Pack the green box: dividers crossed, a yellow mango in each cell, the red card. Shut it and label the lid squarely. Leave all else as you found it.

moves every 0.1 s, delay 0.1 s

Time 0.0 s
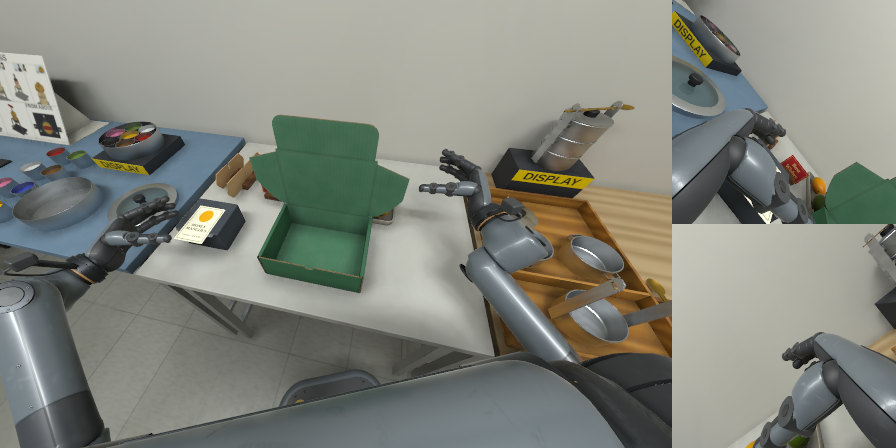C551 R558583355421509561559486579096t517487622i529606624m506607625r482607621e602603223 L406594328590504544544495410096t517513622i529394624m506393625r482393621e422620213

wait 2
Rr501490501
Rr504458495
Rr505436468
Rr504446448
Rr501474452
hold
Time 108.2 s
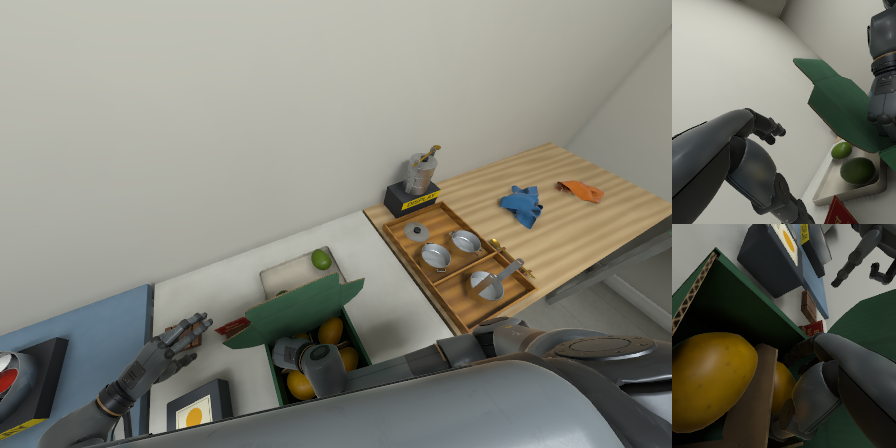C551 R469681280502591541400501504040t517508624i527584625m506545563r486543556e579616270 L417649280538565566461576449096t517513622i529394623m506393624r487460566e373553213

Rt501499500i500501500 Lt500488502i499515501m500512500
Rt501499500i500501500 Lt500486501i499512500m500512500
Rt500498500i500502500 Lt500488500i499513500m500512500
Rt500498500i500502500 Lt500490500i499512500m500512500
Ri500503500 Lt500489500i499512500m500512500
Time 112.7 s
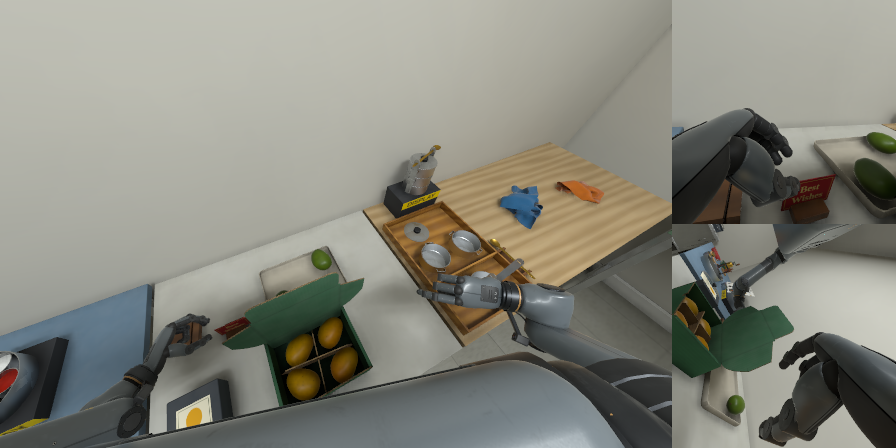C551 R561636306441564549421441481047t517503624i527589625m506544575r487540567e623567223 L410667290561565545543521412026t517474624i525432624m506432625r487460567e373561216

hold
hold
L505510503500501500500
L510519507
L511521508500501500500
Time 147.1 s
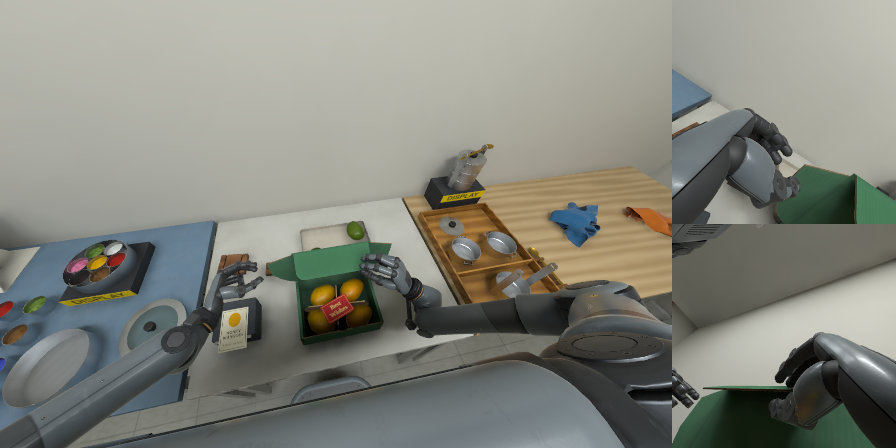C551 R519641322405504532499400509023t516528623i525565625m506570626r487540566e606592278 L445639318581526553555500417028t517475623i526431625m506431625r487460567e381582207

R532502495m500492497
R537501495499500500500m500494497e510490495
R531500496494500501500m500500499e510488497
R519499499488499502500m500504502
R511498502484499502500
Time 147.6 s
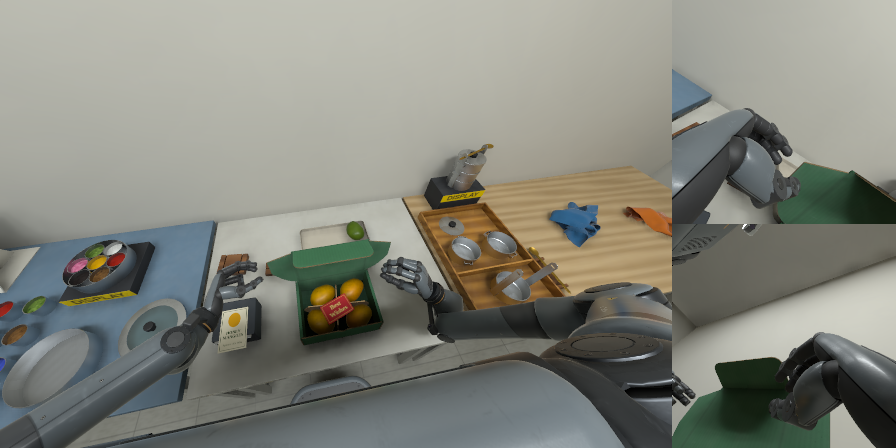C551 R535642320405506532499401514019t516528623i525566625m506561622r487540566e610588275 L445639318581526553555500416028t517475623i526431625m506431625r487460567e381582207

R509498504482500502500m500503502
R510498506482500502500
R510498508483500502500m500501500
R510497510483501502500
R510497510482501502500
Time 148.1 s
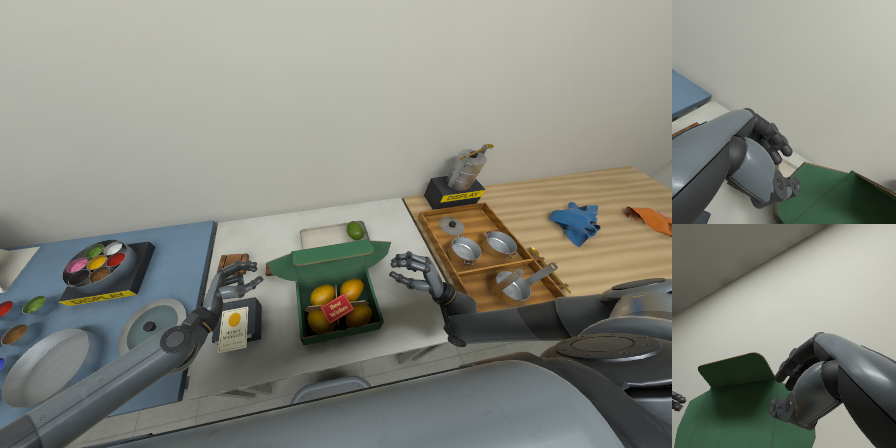C551 R541642323405512528501410544021t516528623i525566625m506566625r487540566e615581274 L445639318581526553555500416028t517475623i526431625m506431625r487460567e381582207

R509497510483501502500
R509497510483501502500
R509497510483501502500
R508498510483501502500
R507497509483502502500
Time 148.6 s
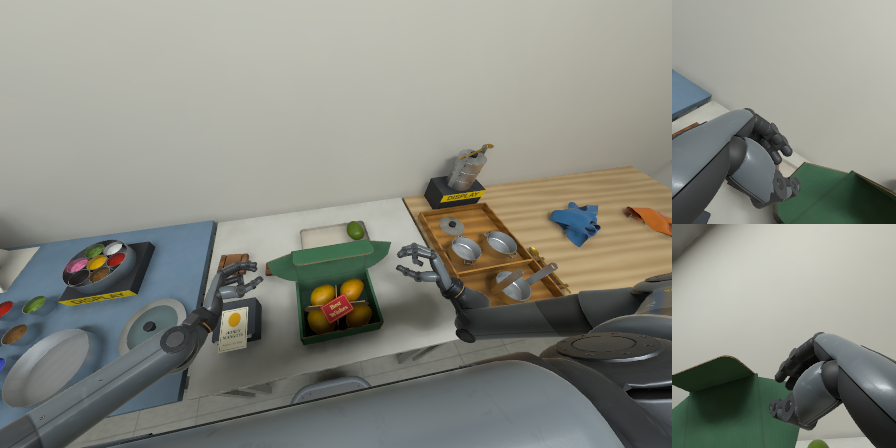C551 R546640328405518524505430571022t516528623i525566625m506566625r487540566e618573273 L445639318581526553555500416028t517475623i526431625m506431625r487460567e381582207

R506497509483502502500e504481502
R505497509483502502500
R504498509482502502500 L500500500
R504498509482503501500
R503497509483503501500
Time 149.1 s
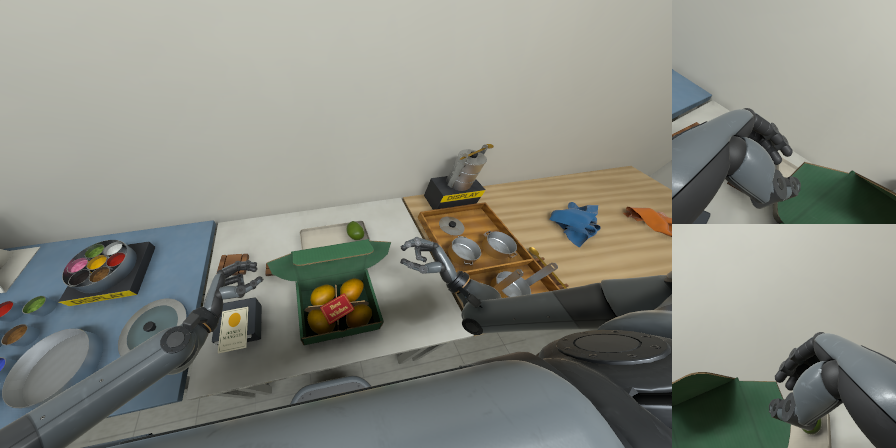C551 R549640333404521520510458590022t516528623i525566625m506566625r487540566e620564273 L445639318581526553555500417028t517475623i526431625m506431625r487460567e381582207

R501497507484503502500
R499498506483503502500
R499499505483504502500
R499500503483504502500
R498500502488502501500
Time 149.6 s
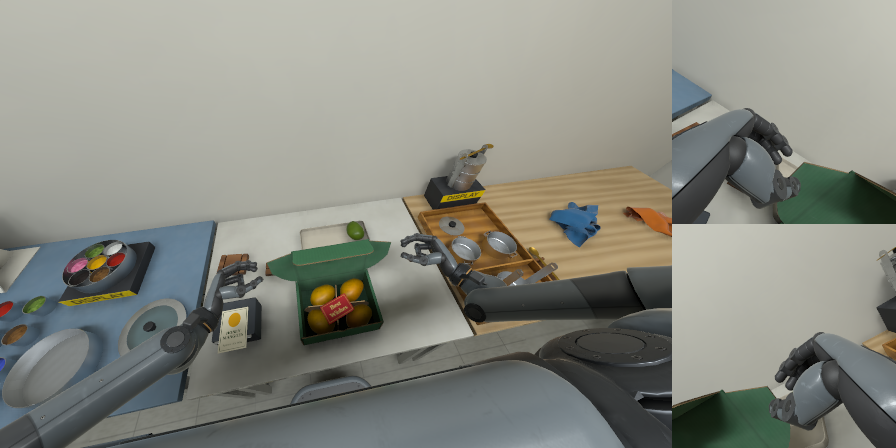C551 R550639337405525519517490598022t516528623i525566625m506566625r487540566e622555272 L445639318581526553555500416028t517475623i526431625m506431625r487460567e381582207

hold
hold
hold
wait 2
L499500499
hold
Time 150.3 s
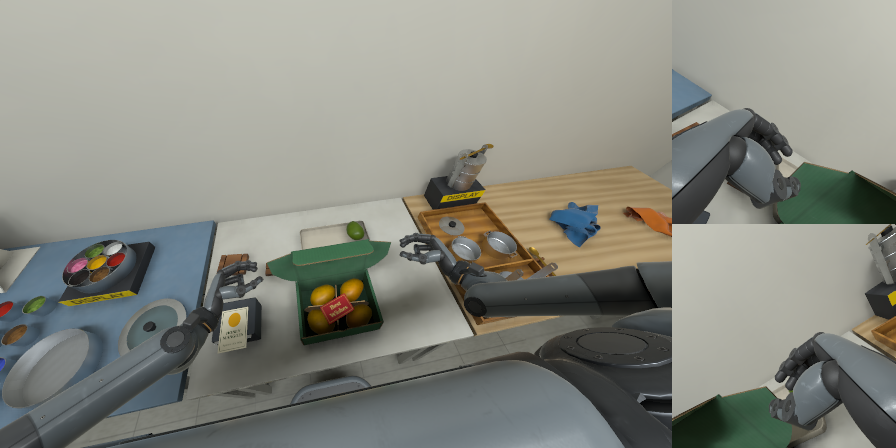C551 R549639337405526518518500598022t516528623i525566625m506566625r487540566e622553272 L445639318581526553555500416028t517475623i526431625m506431625r487460567e381582207

hold
R493502503t500499500i500501500m500501500 L505501505
R485504506t500497500i500503500m500503500 L511503510
R482505507 L514504512
R482505506 L515505512
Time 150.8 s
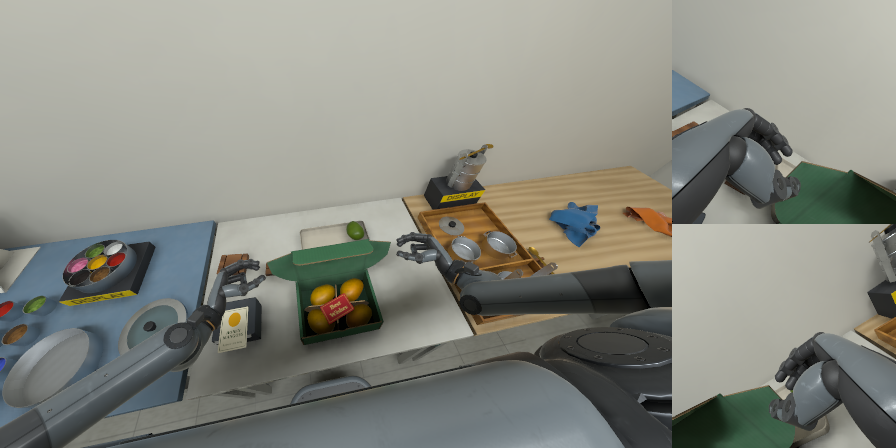C551 R546639339405526518518500598023t516527623i525567625m506567625r487540566e621555273 L447639320581526553555500416028t517475623i526431625m506431625r487460567e381584209

R481505505 L515505511
R482505504 L514504509
R489503502 L509502505
hold
hold
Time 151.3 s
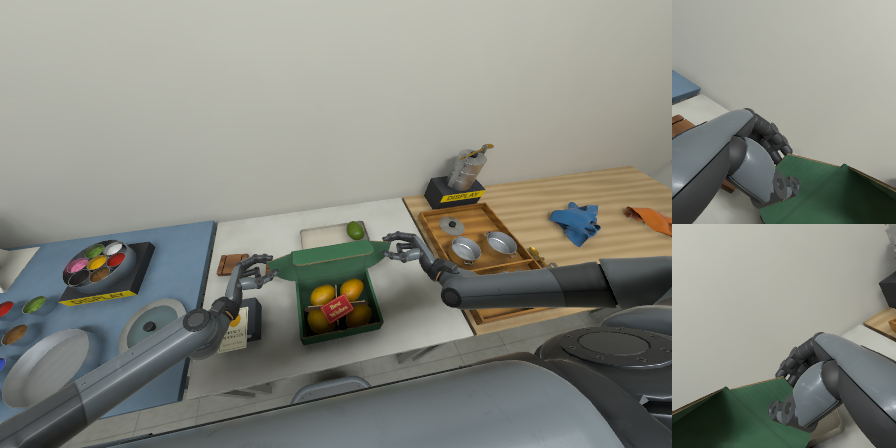C551 R537642341405526517518500598027t516525623i526569625m506569625r487540566e620560276 L455641325581526553555500416028t517475623i526431625m506431625r487460567e383589216

L500500499
Rt501503500i500496500m500497500 Lt500497500i500504500m500503500
Rt501506500i499494500m500495500 Lt500494500i499506500m500505500
Rm500495500 Li499506500
Rt500504500i499494500m500495500 Lt500496500i499506500m500505500
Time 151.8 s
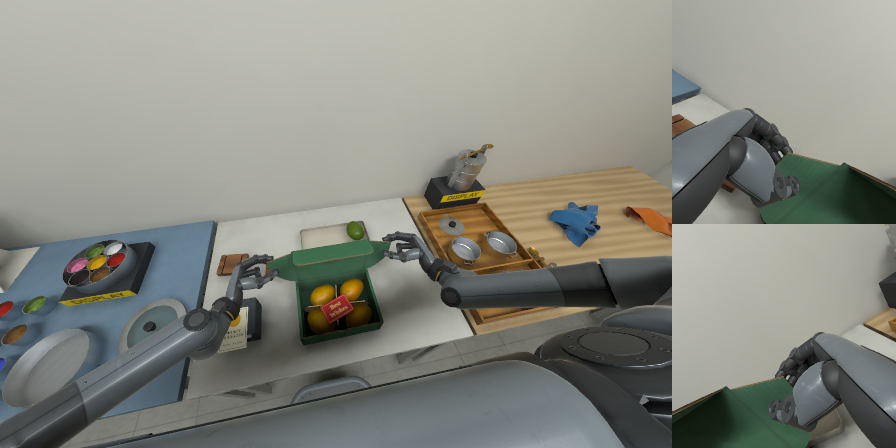C551 R537642341405526517518500598023t517527623i525566625m506567625r487540566e620560277 L455642325581526553555500416023t517473624i525434625m506433625r487460567e383589216

Rt500504500i499494500m500495500 Lt500496500i499506500m500505500
Ri499494500m500495500 Lt500496500i499506500m500505500
Rt500504500i499493500m500495500 Lt500496500i499507499m500505500
Rt500504500i499493500m500494500 Lt500496500i499507499m500505500
Rt500504500i499494499m500494500 Lt500496500i499506500m500505500
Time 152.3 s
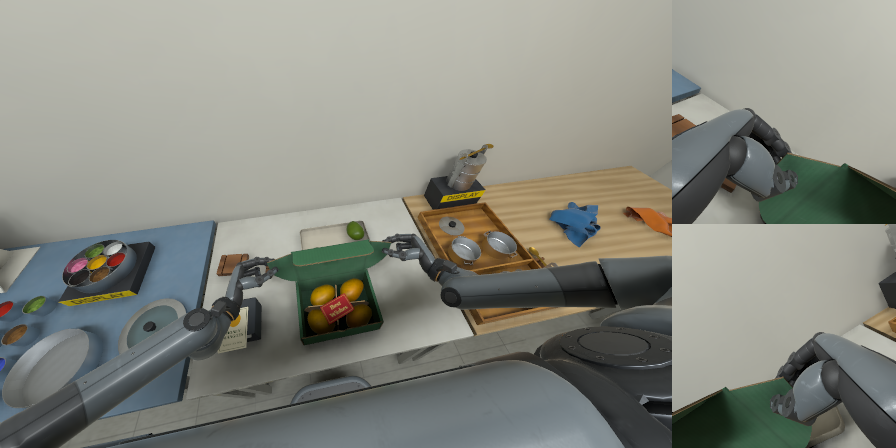C551 R537642341405526517518500598008t517533623i524557625m506559625r487540566e620560277 L455642325581526553555500416008t517466624i524443625m506441625r487460567e383589216

Rt500504500m500494500 Lt500496500m500505500
R500500499500502500500t500501499i500497499m500499499 L500500499501499500500t499500500i500501500
R500500496500508500500t501509497i500494498m500497497r500500499 L502500496501493500500t501492498i500505498m500503498r500500499
R499500492500514501500t502517493i499490496m500493495r500500497 L504500493500486500500t502484494i499508496m500506496r500500497
R499500489500516500500t502522491i499488495m500490495e499505500 L506500491500483500500t503477491i499511495m500509495
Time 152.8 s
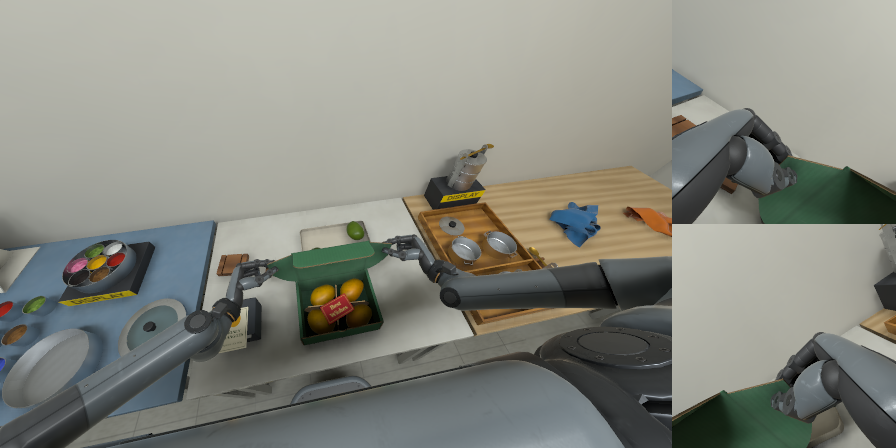C551 R537642340406526522523500597001t517536623i524552625m506555625r487540566e620560276 L455642325578525557559500419001t517464624i524447625m506446625r487459566e384590215

R498500487500516500500r500500497e498506502 L506500490500483500500t503479491m500509495r500500497
R497500486500515500500t503520492r500500497 L507500488500485500500t503479492i499512495m500511495r500500497
R496500485500513500500 L509500487500487500500t503480492
R494500485500511500500r500500497 L511500488500490500500r500500497
R492500485500508500500 L513499489500492500500
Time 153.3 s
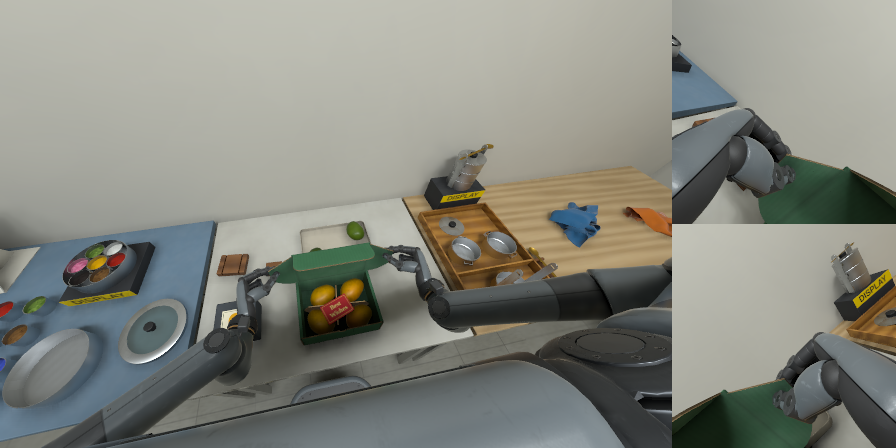C551 R537642334416526548550500587000t516538622i524552625m506554624r487540562e619564276 L457642320559526577579500439000t516461623i524448625m506445625r487459562e391598209

R490500486500507501500t503518493r500500497 L515500491500493500500m500511494r500500497
R489500487500506501500 L516500492500493500500
R488500487500506500500 L516500493500493500500
R487501488500506500500i499488495m500493496r500501499 L517500495501494499500m500509496r500499498
R486501490500507501500 L518499496501494499500
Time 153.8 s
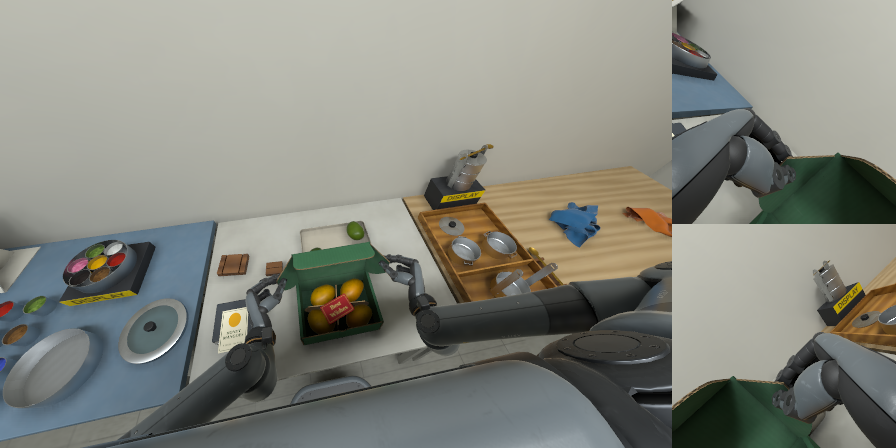C551 R533642328424526560562500578000t517538623i524552625m506552623r487540558e618571276 L463642315546527584588500452000t517461623i524448625m506447623r487459558e400606204

R486500491500507501500t502520492m500495497r500501499 L517499498500493500500
R490500494 L511499500i499513495m500506497r500498499
Rm500496498r500501499 L506499501500499500500
R496500499500499500500 L503499501
hold
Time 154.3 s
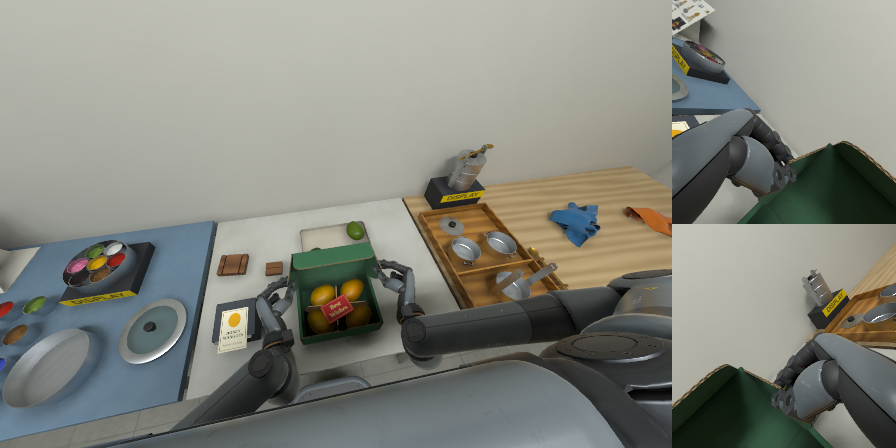C551 R529642324431526567570500572000t518537623i524552625m506552623r487542557e615579276 L468642313538526589592500461000t517462623i524447625m506448623r486457556e408612202

hold
R495502496500501501500t502519492i499488495r500501500 L506501498501500500500t502480492i499512495m500505498
R493504493500503501500t501516494i499489496m500498499 L510502495501498500500t502483494i499510496m500503499
R492505491500503500500t501514495i499490496m500499500 L512503493500497500500t502485494i499509496
R491506492500503500500t501513495i499491496 L512503493500497500500t502486495m500502499
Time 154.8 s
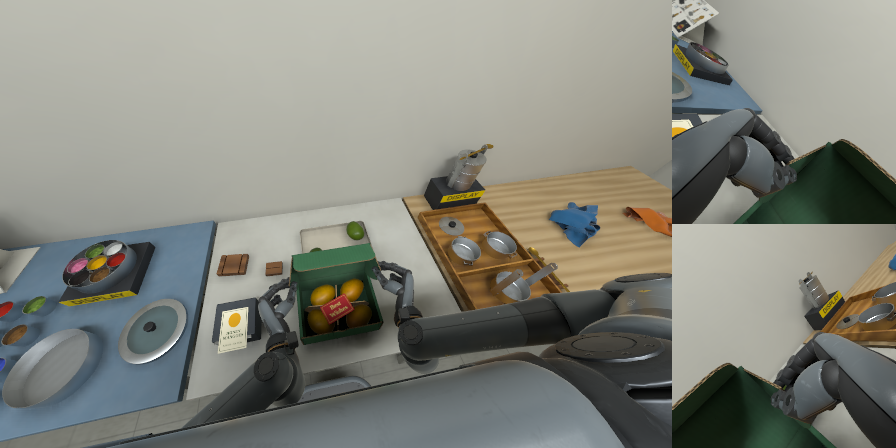C551 R529643323433526570573500569000t518537623i524553625m506552623r486543557e614581275 L470642312535526590593500463000t517463624i524447625m506448624r486457556e411613202

R490506492500504500500t501512496i499491497m500499500 L513504494500496500500i499509497
R489507492500504500500 L513504495500496500500t501487496i499509497
R489508491499504500500t500511497 L513506494499496500500t501488496
R490509491499503500500e490516500 L512507494499497499500
R493511490t500510497i499489496e492512499 L510510492499499500500t501488496m500503499
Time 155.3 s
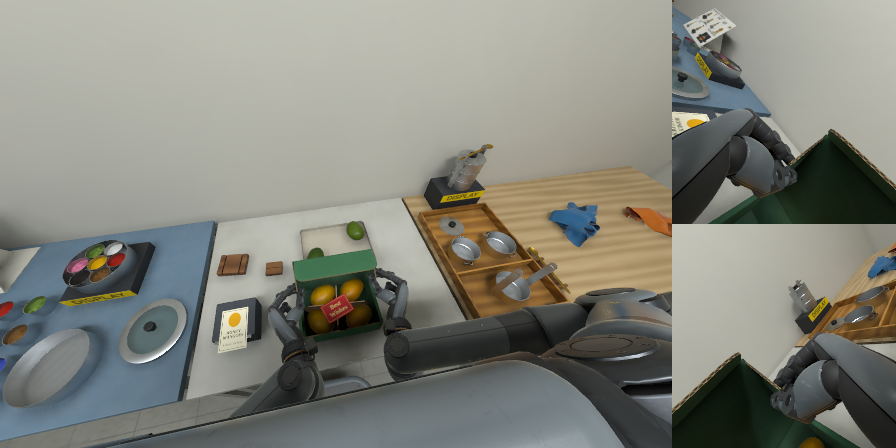C551 R526645319441526577579500561002t518536623i524556626m506554624r486543557e609591274 L474644308526526593596501473002t517464624i524445626m506446625r486457556e420616200

R496514489499499500500e496508496 L507513490
R498516488498498500500m500498499e497507495 L505515489498502500500
R499517489498497499500 L504516489
R500517490498496499500 L503517490498503500500
R501517492498496500500 L502517491498504500500e493497501
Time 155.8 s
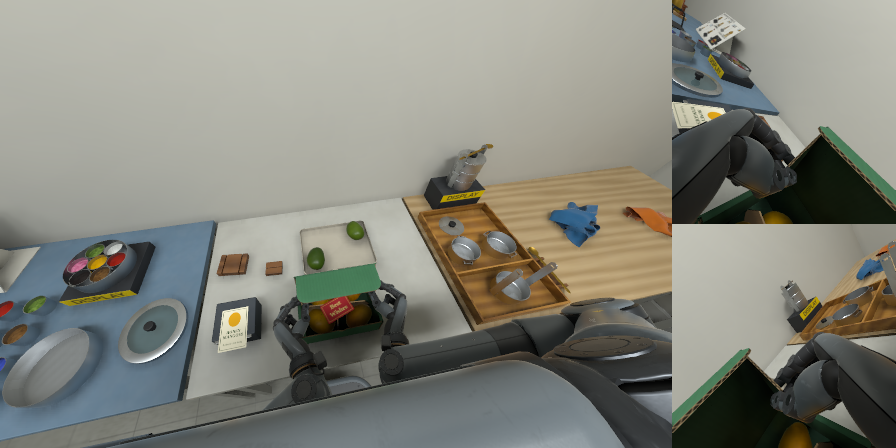C551 R526651312443527578581500559003t517536624i524557626m506555625r486543557e607595272 L477650302523527593597500476003t516464624i524444626m506446625r486457556e423616198

R501518493498495500500 L501518492498505500500
R502519494498495499500 L499519493498505501500
R503518495499495499500t501509497m500496498 L498519493498505501500
R503517496499495499500 L498517494497505500500t503488496m500502499
R501511498 L499512497
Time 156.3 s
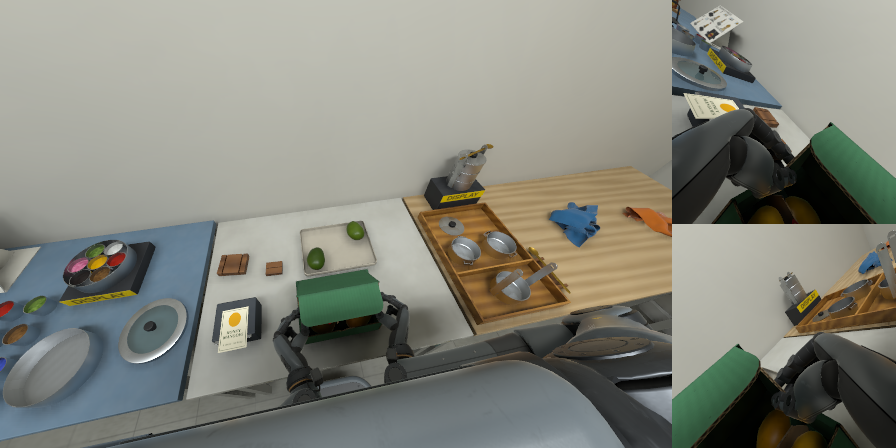C551 R528660308439530574577499563002t516537623i524557626m506554624r486543557e607596269 L476659297528529591596501470002t516464624i524444626m506446625r486457556e420615198

R499505500 Lt504488496
Rt503510497 Lt503489497
hold
Lt501492498i499508497m500502499
Lt500497499i500503499m500501500
Lt500501500i500499500m500499500
Lt500501500i500499500m500498500
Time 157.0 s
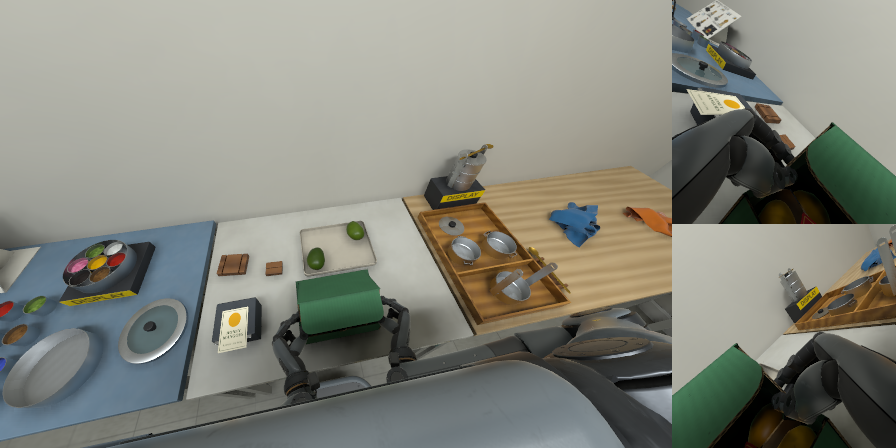C551 R529663307438531573576499565002t516536623i524556626m506554624r486543557e607597269 L476662296530531590595500469003t518464624i524444626m506446625r486457556e419615197

Lt500502500i500498500m500497500
Lt500502500i500498500m500497500
Lt500506500i501492500m500493500r500501502
Lt500511500i501487499m500489500r500502505
Lt499515500i502482498m500485500r500503506
Lt499516500i502484498m500484500r500502507
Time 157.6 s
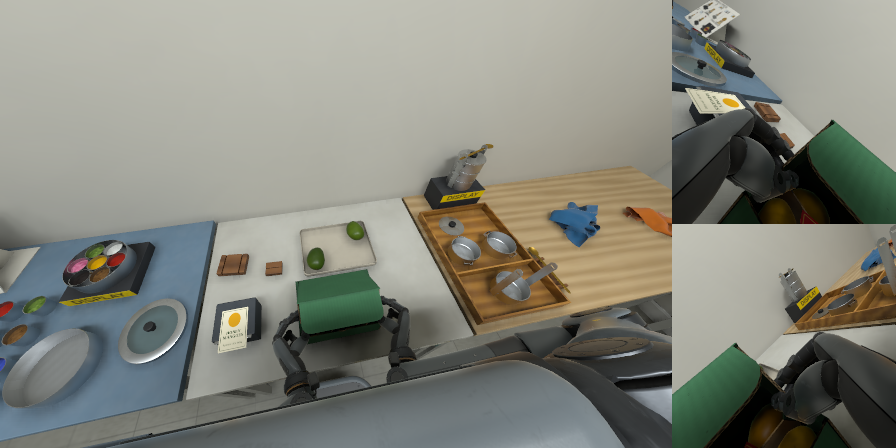C551 R529663306438531572576499565002t517536623i524556626m506553624r486543557e607597269 L476662296531531590595500468017t518470624i525435626m506438625r487458558e419615197

Lt500510500i501491500r500501505
Li500498500r500500504
hold
hold
L500500499r500500501
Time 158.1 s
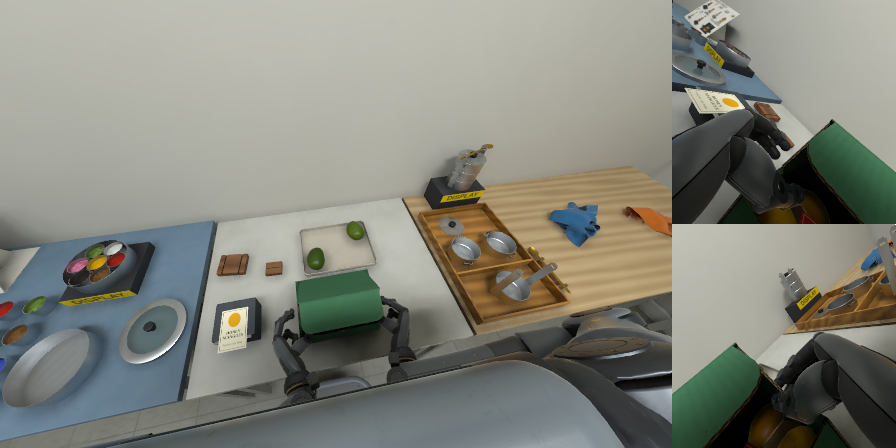C551 R529663306438531572576500565002t517536623i524556626m506553624r486543557e607596269 L476662296531531590595500467046t517485624i526422625m506422625r487460566e419615197

Rt503509497i499488495m500498499 L502500491
L502500482
R498500501 L497499478
L489498478
L478497479
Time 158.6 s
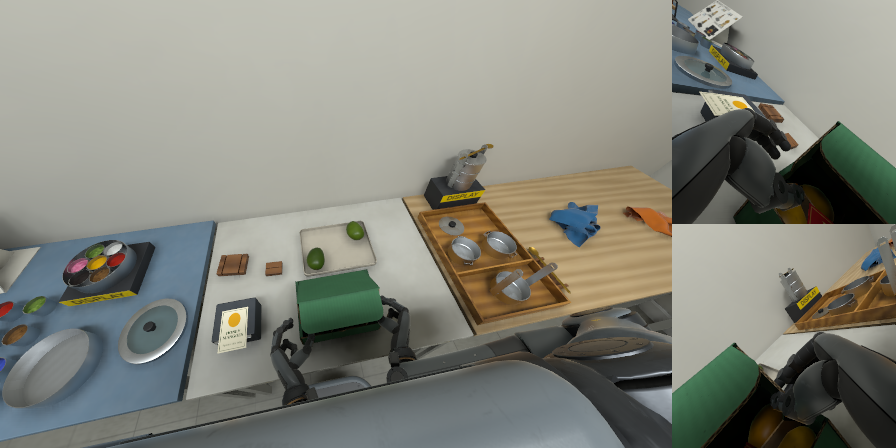C551 R529663307438531572576500565002t518536623i524555625m506553623r486543557e607596268 L475662288531531590595500467046t517485624i526422625m506422625r487460567e417613193

L470496481500501500500e473480492
L476497489500508500500
L486498497500515500500
L491497504500518500500
L493496507499518500500
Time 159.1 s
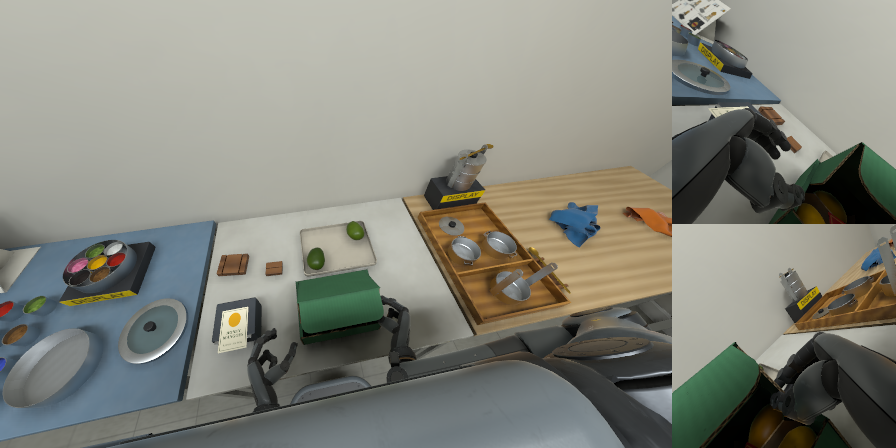C551 R529663307438531572576499565002t518536623i524555625m506553623r486543557e607596269 L465660282544531584589500453046t517485624i526422625m506422625r487460567e403602191

L493495510499518500500
Rt501510497m500499500 L493493512500518500500
L493492515500519500500
L493491517500519499500
L494491518500518500500
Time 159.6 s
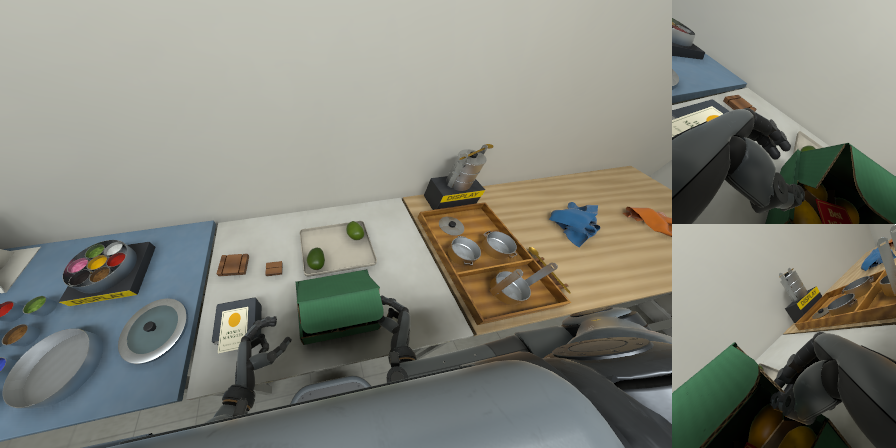C551 R529663307438531572576500565002t518536623i524555625m506553624r486543557e607596269 L463657287570532563567499426046t517485624i526422625m506422625r487460567e388590200

L495490519500518500500
L496489520499519501500
L497489521499519501500
L498488521499518502500
L500487521498517503500
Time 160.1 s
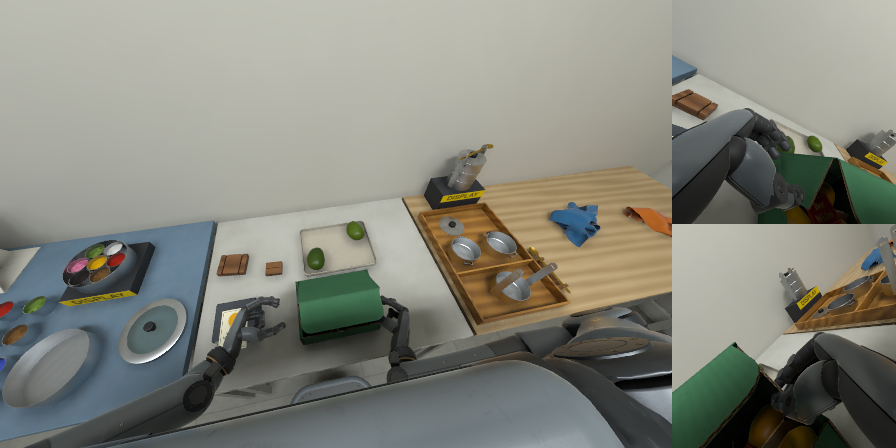C551 R529663307438531572576500565001t517536623i524555625m506553624r486543557e607596268 L461651297588533535537499407046t517485624i526422625m506422625r487460567e379580211

L503486521497517504500
L505487521497518505500
L507486520497517506500
L509486519497516507500
L514485517496516508500e501505515
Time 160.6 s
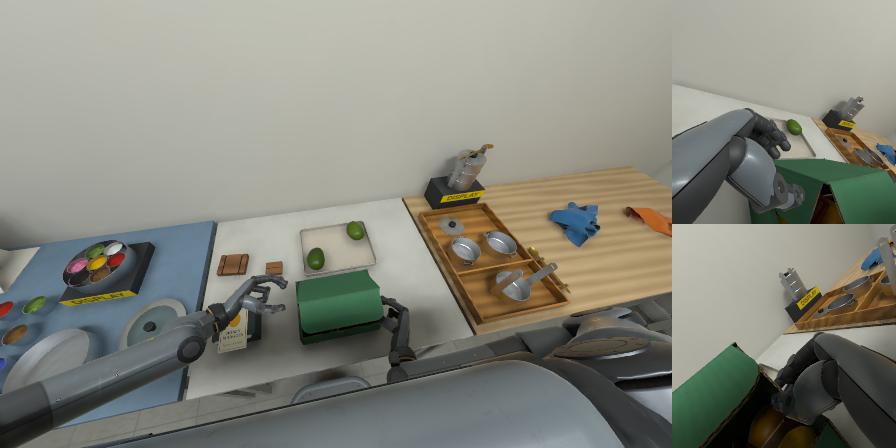C551 R529663307438531572576500565001t517536623i524555625m506553624r486543557e607596268 L464644307590543503505496400046t517485624i526422625m506422625r487460567e375574223

L518484514495515510500e506517506
L523483509495512513500
L527484506496509515500
L530485502497506516500
L533486499497504518500
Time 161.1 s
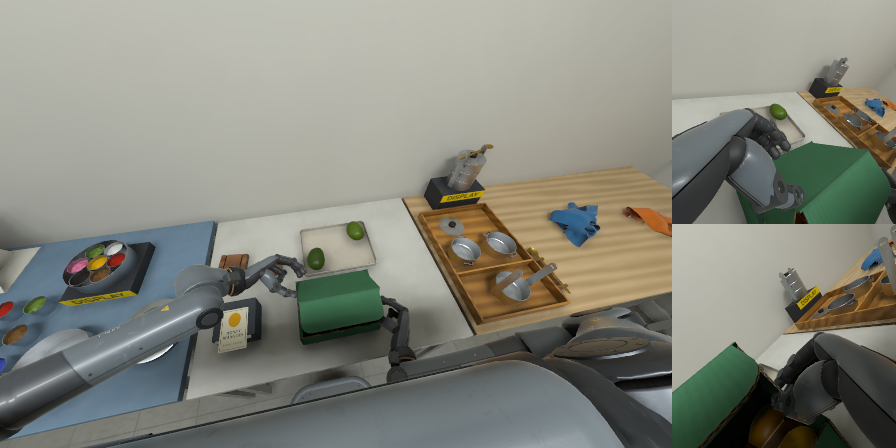C551 R529663307438531572576500565001t517536623i524555625m506553624r486543557e607596269 L476636312576561479484485402046t517485624i526422625m506422625r487460567e378582229

L534489496497501519500
L533492494497500518500
L532495492498500518500
L531499491498499519500
L529504491499499519500
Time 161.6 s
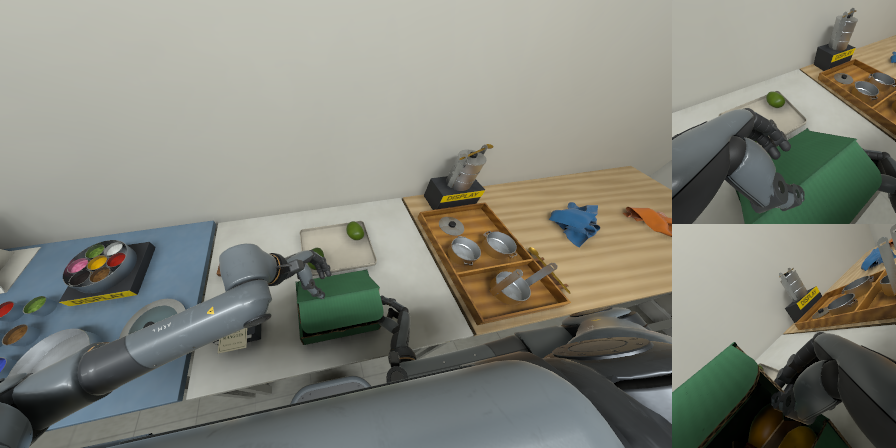C551 R529663307438531572576500565001t517536623i524555625m506553624r486543557e607596268 L494632309551582474490476404046t517485624i526422625m506422625r487460567e390597243

L525508492499501517500
L515507495499501511500
hold
hold
hold
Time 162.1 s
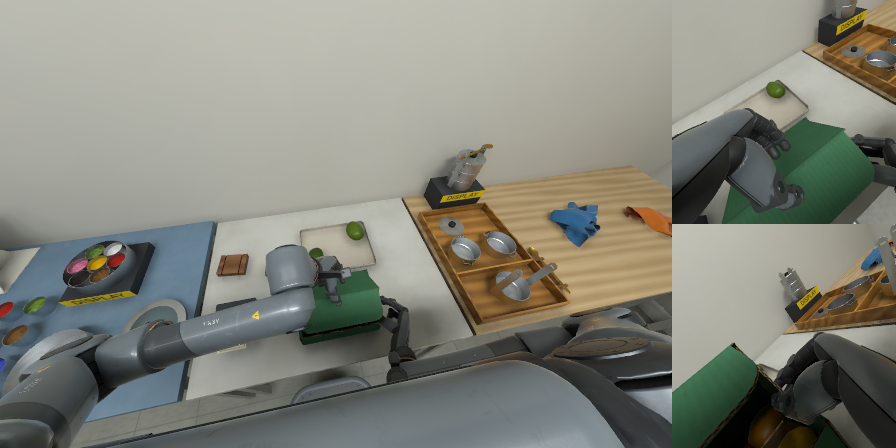C551 R529663306438531572576500565001t517536623i524555625m506553624r486543557e606596268 L502635306533590473495473404046t517485624i526422625m506422625r487460567e402603257

hold
hold
hold
Rt501505499i499494498m500500501
Rt500499500i500501500m500500501
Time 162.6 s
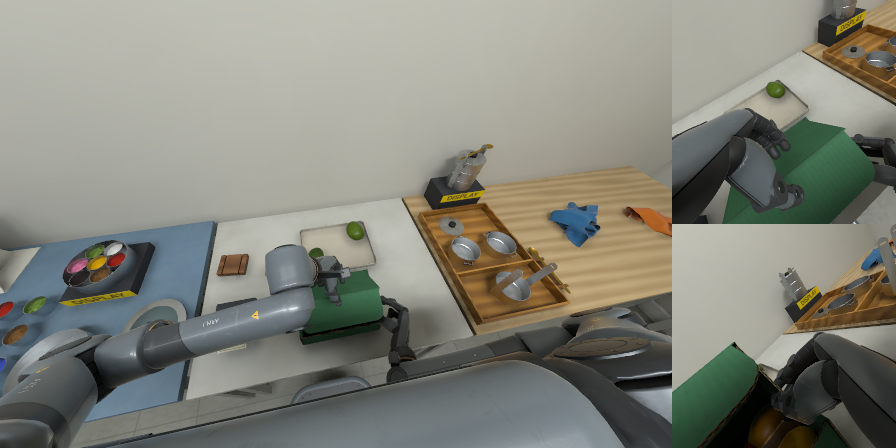C551 R529663307438531572576500565001t517536623i524555625m506553624r486543557e607596268 L502635306533590473495473404046t517485624i526422625m506422625r487460567e402603257

Rm500501500
Rt500498500i500502500m500502499
Rt500498500i500502500m500503499
Rt500497500i500502500m500504500
Rt500491500i501512500m500511501r500498504
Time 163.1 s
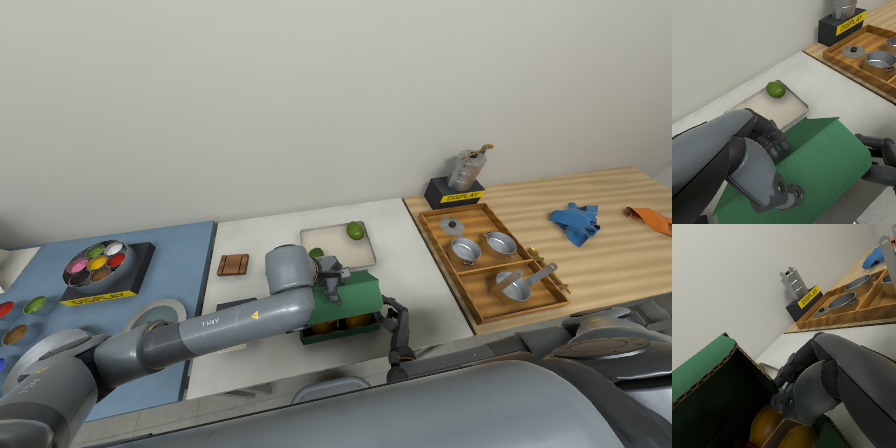C551 R529663307438531572575500566006t517534623i524558626m506555623r486543557e607596268 L502635306533590472495473404046t517485624i526422625m506422625r487460567e402603257

Rt500493501i501514500r500498506
Rt500496500i501511498r500498507
Ri500502498m500503500r500499505
Ri500496499r500499504
hold
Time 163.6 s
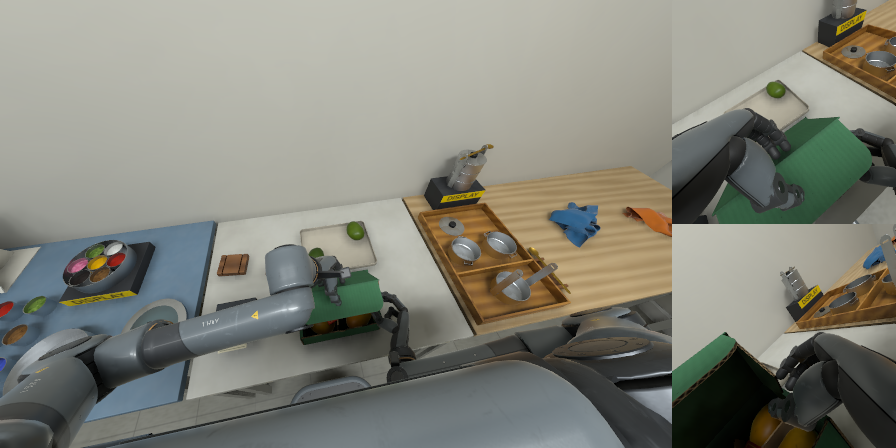C551 R529663307437531572575500566023t517528623i526570624m506565624r487541564e607596268 L502635306533590473495473404047t517485624i526422625m506422625r487460567e402603257

R501500495r500500502 L500504499
R503500486 L501510499
R508500480e504499495 L501515499499500500500
R514498481 L501516498498500499500
R522497486 L500513498
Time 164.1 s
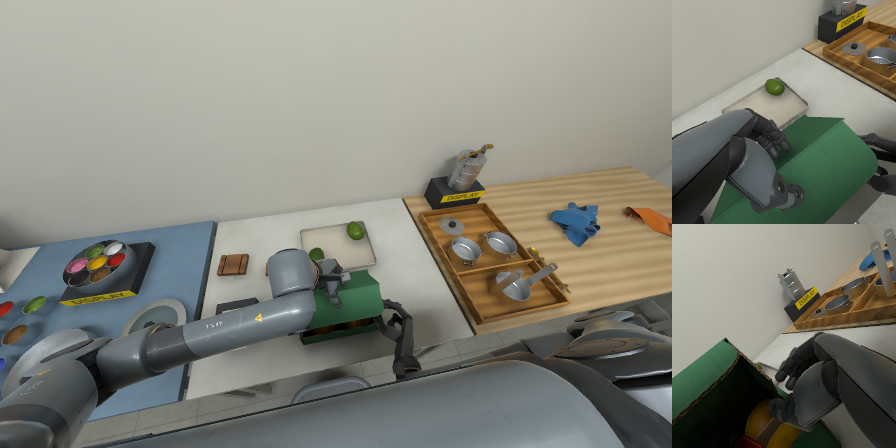C551 R531663301437531572575500566022t517528623i525567624m506566624r487540567e608596267 L502639306533590472495472404046t517485624i526422625m506422625r487460567e403603257

R533496491 Le498498500
R532496495501499496500 L500502500
R520496498504498489500
R511496499507498484500
R508495500508497482500
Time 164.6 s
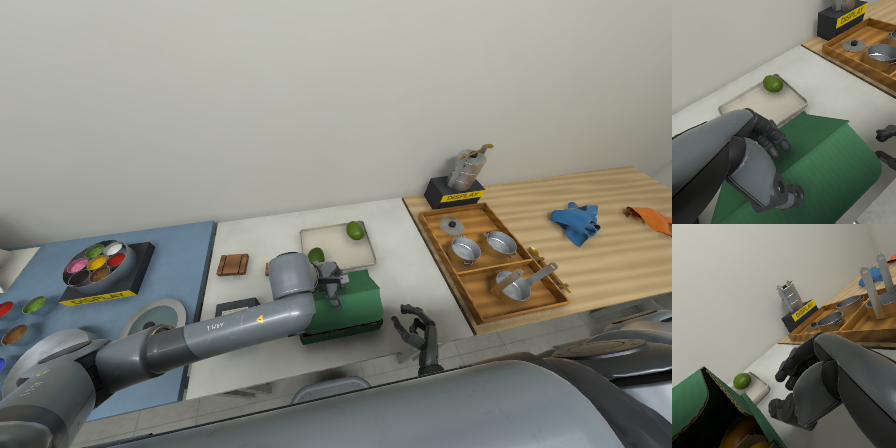C551 R544661297440534572573489567022t517528623i525567624m506566624r487540567e614588264 L502641305534590471495471404046t517485624i526422625m506422625r487460567e402603256

R507494500507496482500e502494503
R507493501506496483500e503492504
R508492503506495483500e504490503 L501503497503500501500m500500499
R508492503506495483500e505489502 L501507493510500502500
R508492504506494483500e505488502 L502509490515500503500
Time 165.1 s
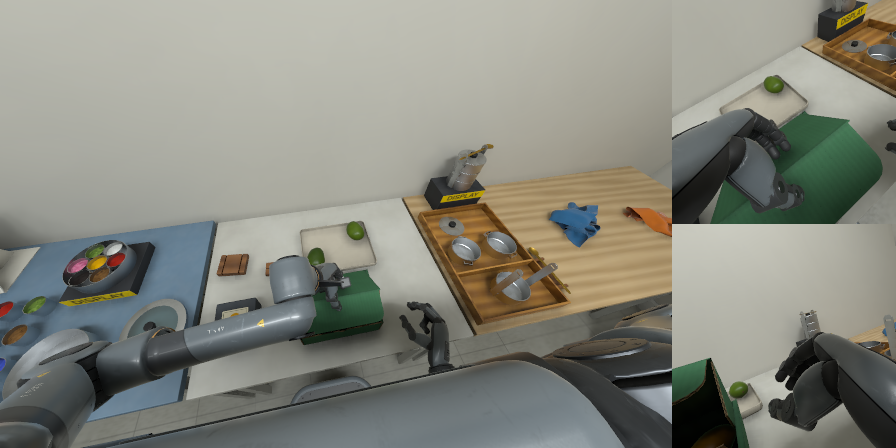C551 R549658298447544572559458569022t517528623i525567624m506566624r487540567e616585265 L502642305533591475495475403047t517485624i526422625m506422624r487460567e402604255

R508492504505494483500e506486503 L502510490517500503500
R507493505505494483500 L501510491518500503500t499499499
R507493506505493483500 L501510492519500504500
R507494506504493482500 L501510493519500504500m500500501
R507494507504494482500 L501511493519501503500
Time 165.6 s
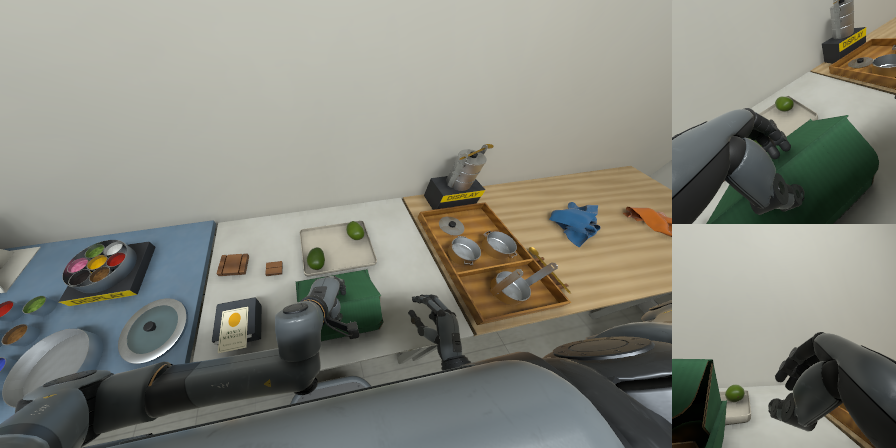C551 R554654301454554571532435569022t517528623i525567624m506566624r487540567e619577266 L503647301527596506496507400046t517485623i526422625m506422624r487460567e402608247

R507494507504494483500 L501511494519501503500e501505487
R506494506504493483500 L501511495519500504500e503504491
R506494506504493483500 L500511496519500504500t499499501e504504492
R507494507504494483500 L500512496519500503500e504505493
R506494507504494482500 L500512497520500503500t498499501e506505496
